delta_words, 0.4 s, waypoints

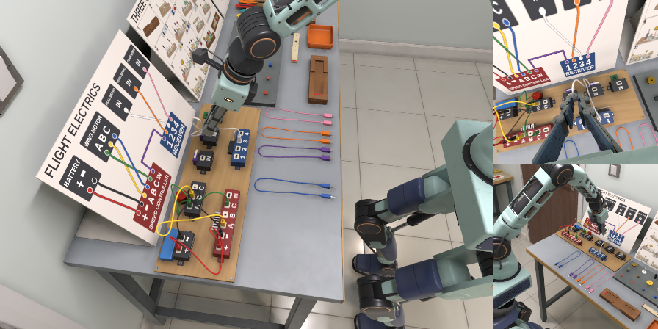R -91 629 551, -39 92 6, 13 -1 99, 11. Base. Camera 764, -1 82 57, 100 1 0

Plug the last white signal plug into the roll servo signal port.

R left 12 down 56 near 19 tipaway 1 tipleft 9 close 11 B500500500
